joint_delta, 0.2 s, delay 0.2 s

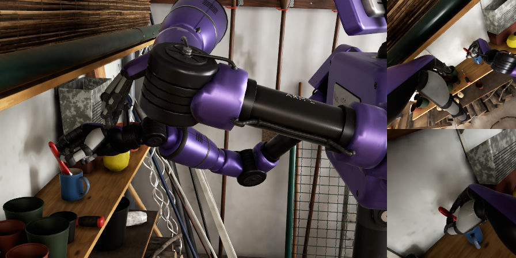R joints 36 25 -31 103 -3 -60 111, 995 -254 160, 72 55 -43, 63 -77 8, 4, tips 30 60 195, 31 103 197, 11 76 123, -17 71 110, -37 69 99. L joints 104 10 -75 103 68 -105 87, 660 -66 349, 0 0 -100, -100 0 0, 168, tips 26 18 216, 37 -182 218, 7 -183 219, -22 -184 213, -49 -181 180. Torso joints 620. Camera 446 1186 657, 6 -97 -25, -100 -7 3

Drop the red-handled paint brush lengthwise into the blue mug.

R456420521499289466623496t500506498i501494498m500500497r499501497l501501497
